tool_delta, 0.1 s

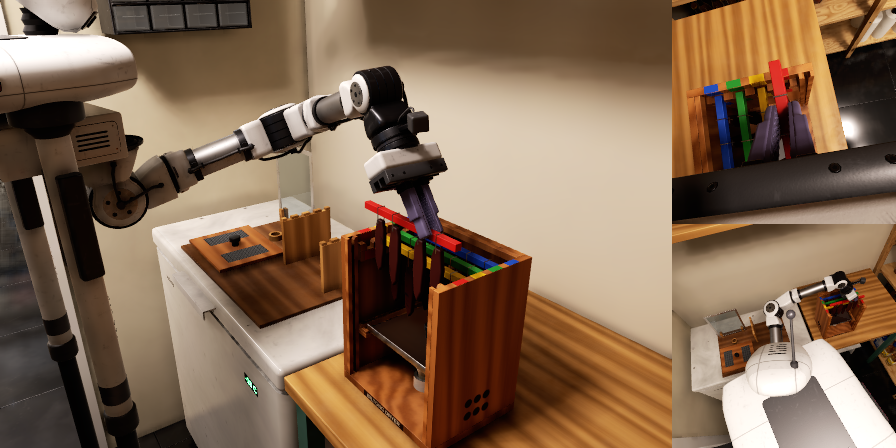R 127 305 721, 31 81 -50, -84 -1 -54, 11. Base. Camera 1504, -1 38 93, 100 3 0

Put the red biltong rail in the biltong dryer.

R489500515500500500489 B500500500
